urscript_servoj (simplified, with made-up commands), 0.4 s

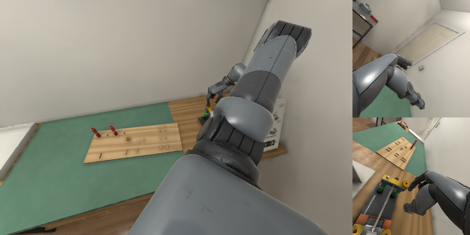R joints 20 119 -103 75 24 68 42, 223 -689 984, 0 1 -100, 81 58 1, 22, tips 17 19 124, 26 73 125, 6 44 74, -13 40 66. L joints -45 80 67 137 -122 34 -40, 487 275 1347, 74 -67 -2, -66 -74 11, 96, tips 17 13 122, 29 -106 123, 6 -107 125, -18 -107 121. Torso joints 725. Base. Head -57 48. Camera 95 -67 1478, 37 -56 -74, -83 -55 0
right: servoj([0.3527, 2.0729, -1.7901, 1.3116, 0.4131, 1.1807, 0.7379])
right: rq_move(196)
right: set_thumb([0.017, 0.019, 0.124])
right: set_index([0.026, 0.073, 0.125])
right: set_middle([0.006, 0.044, 0.074])
right: set_ring([-0.013, 0.040, 0.066])
left: servoj([-0.7864, 1.3918, 1.1753, 2.3857, -2.1318, 0.5899, -0.7001])
left: rq_move(0)
left: set_thumb([0.017, 0.013, 0.122])
left: set_index([0.029, -0.106, 0.123])
left: set_middle([0.006, -0.107, 0.125])
left: set_ring([-0.018, -0.107, 0.121])
set_torso([0.725])
set_base([0.000, 0.000, 0.0000])
set_head([-0.9878, 0.8318])

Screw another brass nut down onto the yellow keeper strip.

right: servoj([0.3551, 2.1824, -1.7914, 1.5189, 0.4087, 1.0865, 0.6901])
right: rq_move(198)
right: set_thumb([0.017, 0.020, 0.124])
right: set_index([0.026, 0.072, 0.125])
left: servoj([-0.7879, 1.3927, 1.1750, 2.3811, -2.1277, 0.5873, -0.7043])
set_base([0.000, 0.000, -0.0041])
set_head([-0.9859, 0.8314])
